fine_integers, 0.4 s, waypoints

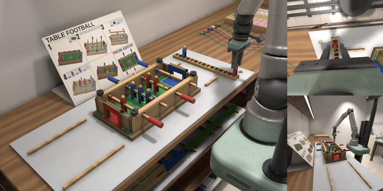R 299 -281 83, 0 0 -100, 2 100 0, 33. Base. Camera -186 817 715, 57 -59 -57, -74 -67 -4
29949,-28123,8255,280,31394,-22,3294,0,0,0

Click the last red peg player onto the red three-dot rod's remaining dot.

29979,-28136,6860,280,31382,-39,3294,2,18,0
